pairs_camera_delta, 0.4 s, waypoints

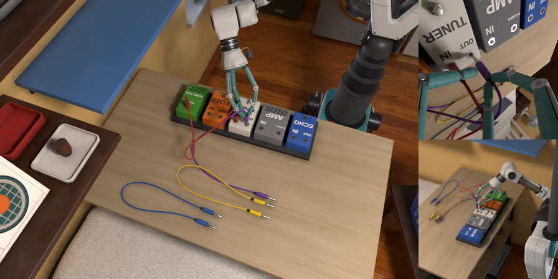R 115 -88 1157, 24 93 29, 24 23 -94, 17, tips 0 -25 200, 7 8 201, -9 5 201. Base. Camera 1842, -2 -53 -84

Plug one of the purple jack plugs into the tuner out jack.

position x=+2 y=-1 z=+4 rotation rx=+0.0 ry=+0.0 rz=+0.0 grip=-15 thumb thumb_x=+0 thumb_y=+1 thumb_z=+0 index index_x=-9 index_y=-1 index_z=-3 middle middle_x=+9 middle_y=-1 middle_z=-3 | base forward=+0 left=+0 turn_left=+0.0
